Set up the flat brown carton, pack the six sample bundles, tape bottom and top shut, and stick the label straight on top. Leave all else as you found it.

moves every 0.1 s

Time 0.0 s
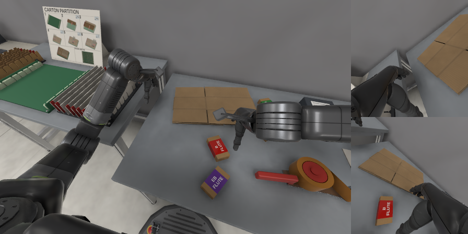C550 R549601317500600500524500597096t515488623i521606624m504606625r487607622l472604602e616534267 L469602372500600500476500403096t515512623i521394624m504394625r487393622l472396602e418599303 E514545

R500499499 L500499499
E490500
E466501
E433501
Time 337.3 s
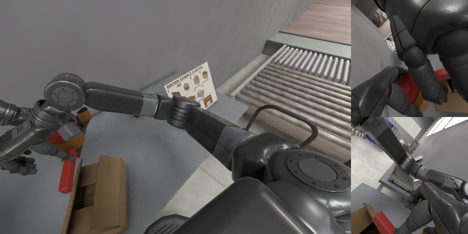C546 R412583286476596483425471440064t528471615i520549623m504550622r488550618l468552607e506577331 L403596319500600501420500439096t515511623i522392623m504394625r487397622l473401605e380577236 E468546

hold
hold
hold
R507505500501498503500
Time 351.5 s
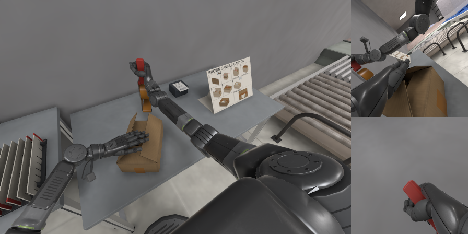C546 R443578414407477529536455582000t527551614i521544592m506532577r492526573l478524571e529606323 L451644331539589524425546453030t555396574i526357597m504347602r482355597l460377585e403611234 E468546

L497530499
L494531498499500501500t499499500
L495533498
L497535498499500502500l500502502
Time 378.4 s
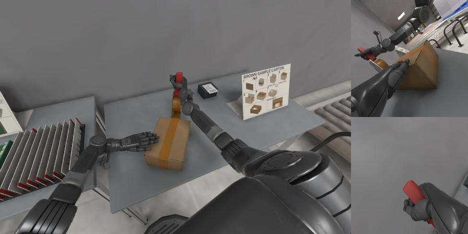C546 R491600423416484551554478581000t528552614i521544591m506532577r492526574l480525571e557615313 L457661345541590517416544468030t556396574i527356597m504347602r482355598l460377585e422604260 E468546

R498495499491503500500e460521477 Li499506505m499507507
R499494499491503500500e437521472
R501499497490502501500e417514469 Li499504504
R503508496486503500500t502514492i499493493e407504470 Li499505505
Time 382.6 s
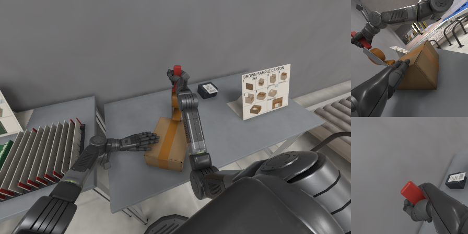C546 R489584407422500563562492578000t528552613i521543590m506532576r492526573l479527572e526627292 L458662345542589517416545468030t556396575i527357597m504346602r482355597l460377585e421603262 E468546

R489493460517499496500e502511464
R490496460517499496500t502513493e504510464 L498510498t501501501i498507507m498507508
R490499461517500496500e505508465 Li498506507m498509509r500503503
R490504462517499496500
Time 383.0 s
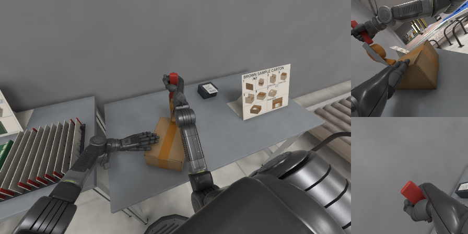C546 R485582390422489561561470573000t527552613i521543590m506532576r492526573l479527572e527631277 L458662345542589517417545468030t556396575i526356597m504346602r482355597l460377585e421603262 E468546

R490509462517498496500 Lm498511510
R491514463517498496500 Lt501501500i499506506m498508508
R491519464517498497500e513503472 Li499507507r501503504
R492521467515498498500e517503477 Lt501501500i499506506
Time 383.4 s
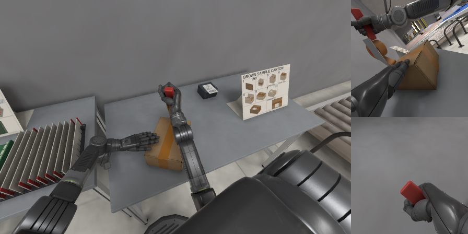C546 R481584373419478555557448563000t527552613i521543590m506532576r492526573l480528573e531632264 L458662346542589517417545468030t555396575i526356597m503347602r481355597l460377585e422603263 E468546

R494519473510499499500e516502482 Lt500501500i500506505m499508508
R494517476507499499500e513500484 Lt503501500i500506506r502504504
R494516477506499499500e513500486 Lt504501500i500507506m500508508r502505505
R491517470506499499500e516499483 Lt505502500r502504504
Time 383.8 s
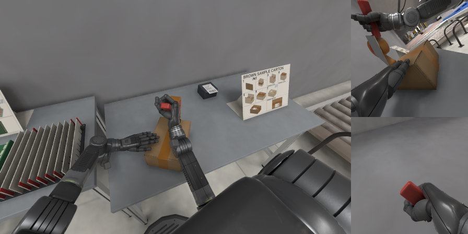C546 R479589361418472551555436554000t527552613i521543590m506532576r492527573l480528573e537633257 L458662346541589517416545468030t557397574i527357597m504347602r482355598l460377585e421603262 E468546

R489520459507499499500e521499481 Lt502501500i499507507r501503503
R488521452508499499500e526498481 Lt499500501i499506506
R487521450507499499500t501514493e527497484 Lt500500501
R487519451506499499500e526496489
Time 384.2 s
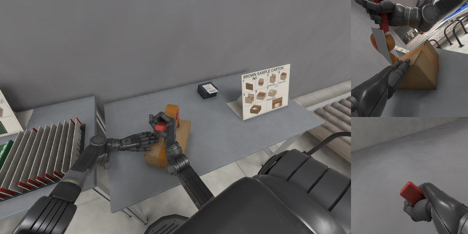C546 R474595341417467546553427543000t527552613i521543590m506532576r492527573l480528573e548632251 L457662346541589517417545468030t557397574i527357596m504346602r482355597l460377585e421603262 E468546

R487518452505499499500e526496493 Lt498500501i499506507
R487518453505499499500e524497498
R487519453505499499500e522497503 Lt497500501
R488519453505499498500e519498507 Li499507508
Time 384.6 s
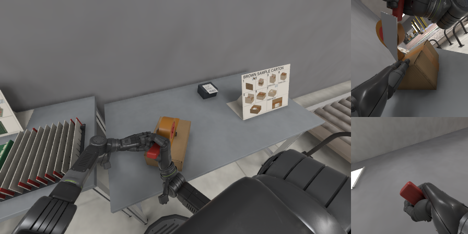C546 R470601319417463541551420532000t527552613i521543590m506532576r492527573l480528573e558631251 L457662346541589517417545468030t556396574i527356597m504346602r482355597l460377585e421603262 E468546

R488519454505499498500e516498510 Lt498499501
R488519454505499498500e510499512 Lt500500501m499509509
R488520454506499498500e503500504
R488521455506499498500e495500494 Lt499500501i500506507
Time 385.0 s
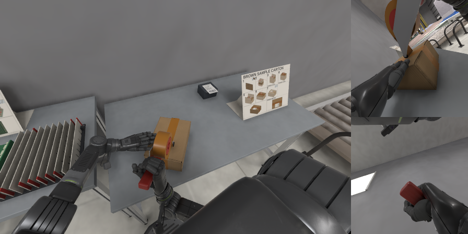C546 R465607299415461535548415520000t527552613i521543590m506532576r492527573l480528573e563630255 L457662346541589517417545468030t556396575i526356597m504347602r482355597l460377585e421603262 E468546

R488521455506499498500 Lt499500500
R490516465503499499500 Lt500501500i500506506r501504504
R494509483500499500500
R498503497497499500500 Lt500500501
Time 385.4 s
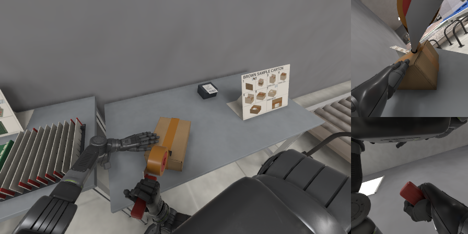C546 R462613284414459531546412512000t526552613i521543590m506532576r492527573l480528573e561631252 L458662346542589517417545468030t555396574i526356597m504347602r482355597l460377585e422603263 E468546

Lt502500500i500506506
Li500507506r501504505
R498503499 Lt499500500
R496503494497500500500 Lt499500501
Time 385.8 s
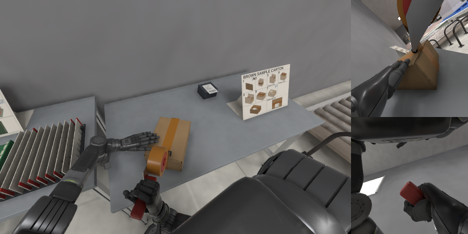C546 R462613283414459531546412511000t526552613i521543590m506532576r492527573l480528573e561631252 L458662346541589517417545468029t556396574i527357597m504347602r482355598l460377585e422603262 E468546

R494503489 Li500508508r501504504
R493503487497499501500 Lt499500501
R494504488500499500500 Lt499500500
R497504493504499498500 Lt501500500
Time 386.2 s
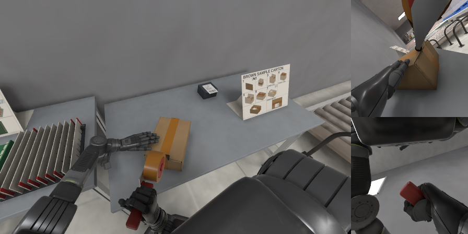C546 R459614278414459529545411509000t527552613i521543590m506532576r492527573l480528573e559631250 L458662346541589517417545468029t555396575i527357597m504347602r482356598l460377585e422603262 E468546

R498504497506498497500 Lt500501500m499508508r501503504
R498503498508498497500 Lt500500501
R498503497510498497500 Lr500503504
R499503496511498497500t503514493 Lt499499500i499508508r500503503
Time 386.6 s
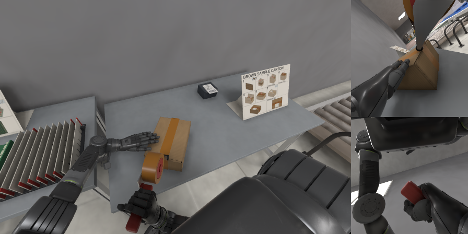C546 R459616276411460523541409500000t527552613i521543589m506532576r492526573l479527572e561631254 L458662346541589517417545468029t556396574i527357597m504347602r483355598l460377585e421603262 E468546

R499502496511498496500 Lt499500500r500502502
R498502496512498496500 Li499508509
R498502496513497495500 Lr500503503
R498502497513497495500 Li499507508
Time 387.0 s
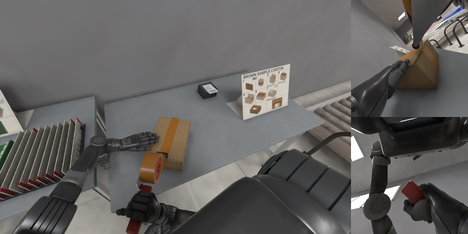C546 R458617273409461513537408486000t527552614i521543589m506533576r492526573l479526572e562631260 L458662346541589517417545468029t555396574i527357597m504347602r482355597l460377585e421603262 E468546

R499501498510498496500 Lt501500500i500507508
hold
R499499501503500499500 Li500506507m499508509
R499499501 Li499508508
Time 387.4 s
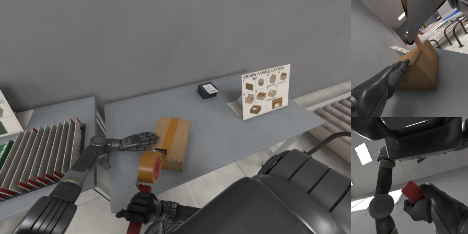C546 R458618271408462508535409479000t527552614i521544589m506533576r492526573l479526571e563631262 L457662346542589517417545468030t555396574i527356597m504346602r482355597l460377585e422603262 E468546

Li499509509
R499500501502500498500 Lt500501501m499508508
R499500501502500499500 Li500507507m499508509r500503504
R499505498501501501500 Li500506506m499508508
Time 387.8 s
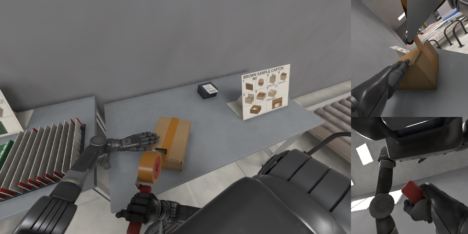C546 R458618271408463508535409478000t527552614i521544589m506533576r492526573l479526572e563631262 L458662346542589517417545468029t555396574i527357597m504346602r482355597l460377585e422603262 E468546

R498510495499503504500 Lt499500501m499507507
R498512494498504505500 Lt501500500r500503503
R498513495499503504500 Lr500504504
R499513497500501502500 Lt500500501m499508508
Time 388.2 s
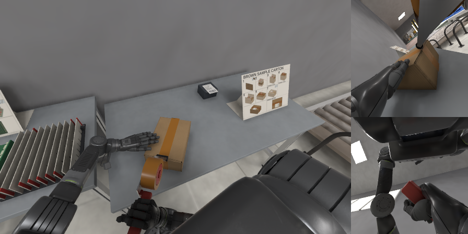C546 R458623269411456514541411480000t527552614i521544589m506533576r492526573l479526571e557632259 L458662346541589517417545468030t555396574i527356597m504346601r482355597l460377585e422603262 E468546

R499513499 Li500507507
R499514501
R500516504 Lt499500501
R500518506 Lt501501500
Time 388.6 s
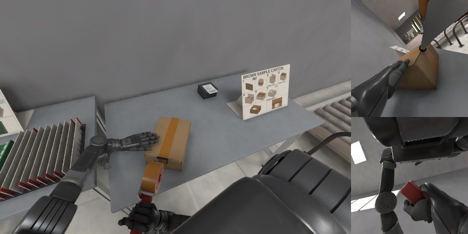C546 R458629268412455514542412479000t527552614i521543589m506533576r492526573l480527572e554633259 L458662346541589517417545468029t555396575i526357597m504347602r482355597l460377585e422603263 E468546

R500519507500500499500 Lm500508508r501503504
R500520507
R501519507 Lt501500500
R502513507t501514492l499497492 Lt503501500r502504504
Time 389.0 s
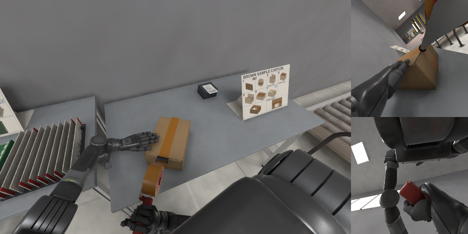C546 R458637269411456514541412477000t527552614i521543589m506533576r492527574l480528573e549633261 L458662346541590517417545467030t555396574i526357597m503346602r482355597l460377585e422603263 E468546

Lt501500500r502505505
Lm501508509r502504504
Lr502504503
R501502507 Li501506507
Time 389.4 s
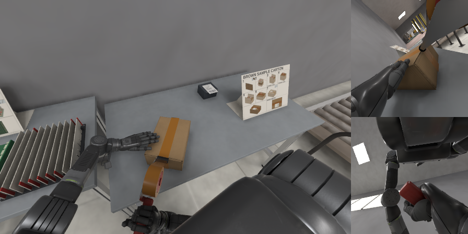C546 R458638269411456513540412476000t527552614i521543589m506532576r492527574l480529574e548633262 L458662346541590517417544467030t556396574i526357597m504346602r482355597l460377585e422603263 E468546

R501506507495499501500 Li502506507
R501510507493499501500 Lm502509509r502505505
R501513507492499502500 Lr501504504
R502514506492499502500t503515492 Li502507507
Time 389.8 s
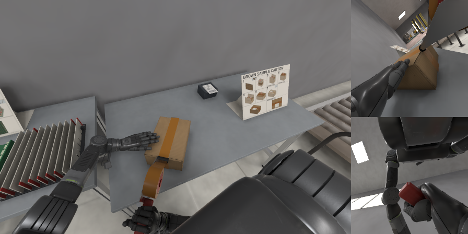C546 R458641269411456514540411478000t526550614i521542589m506532576r492527574l480529574e545633262 L458662346541590517417544467030t556396574i526356597m504346602r483356597l460377585e422603263 E468546

R502514506491499502500 Lm502509508
R502512506490498503500t504516492 Lr501503504
R502508506490497503500t505516492e485501502
Re488500502 Lm502509509
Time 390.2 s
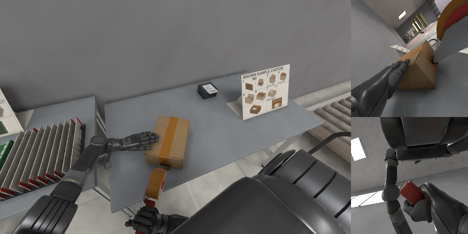C546 R458646270412456518541410482000t527552613i521542587m506532576r492526573l479526571e541633262 L457662346541590517417544467030t556396574i527356597m504347601r483355597l460377585e422603263 E468546

R499499502t503513493l501499494 Lt499500501m502510510r501504505
hold
Rt502513493 Lr500504505
Lt501501500m501510510r500503504
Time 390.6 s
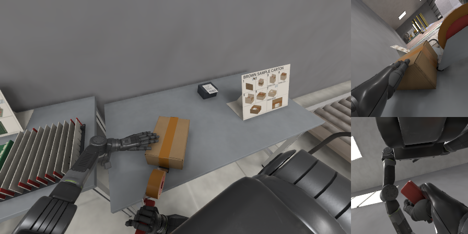C546 R458646270412456517542411486000t528552613i521542587m506532576r492526573l479526571e540633262 L457662346541589517417545467030t556396575i527356597m504347602r483355597l460377585e421603262 E468546

Rt501513493 Lm502510511
Lt499500500
Rt501513493 Lm502509510r499503503
R500499501 Lt501500501i501507507r499504504
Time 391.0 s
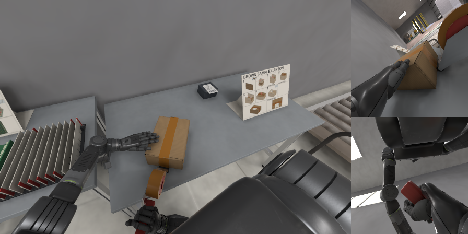C546 R458646270412456517542410486000t527553613i521542587m506532576r492526573l479526571e540633262 L457662346541589517417545467030t556396574i527356597m504346602r483355597l460377585e422603262 E468546

R501494501500499500500
R502488501501499500500 Lt499500501m502508509
R503485501501499500500t502513493
R503484501502499500500 Lt497499500m502508508
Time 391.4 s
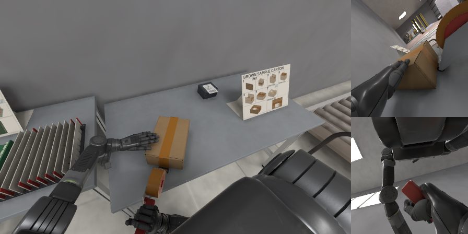C546 R459643270412456516542411485000t527553613i521542587m506532576r492526573l479526571e545633261 L457662346541589517417545467030t556396575i527357597m504346602r483355597l460377585e422603262 E468546

R502485501503499500500 Lt500501500m502509509
R502485501503499499500 Lt500501500
R502485501503499499500 Lt501500500m502508508
R502485501503499499500
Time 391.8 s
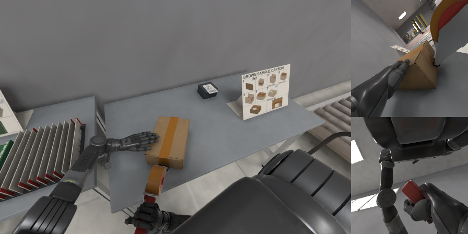C546 R460637270412455514543411484000t527553613i521543587m506532576r492526573l479526571e551633261 L457662346541589517417545467030t555396574i527357597m504346602r483355597l460377585e422603262 E468546

R501490501503499499500 Li500507507
Lm502509508
R500499501 Lt501501500
Lr499504504
